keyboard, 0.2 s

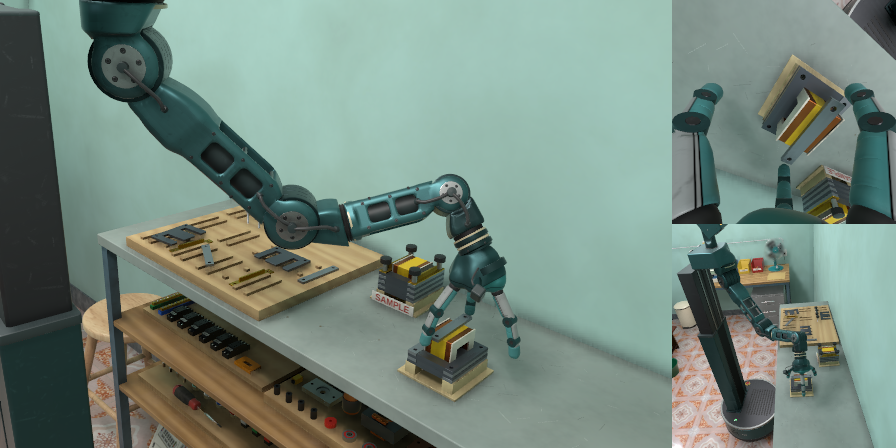R 260 566 973, 1 100 0, -75 1 66, 148, tips 0 -84 153, 73 42 153, -73 42 153. Base. Camera 665, 2 36 93, 100 -5 0

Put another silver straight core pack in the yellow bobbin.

> index -1 -1 -1 middle 2 -1 -1
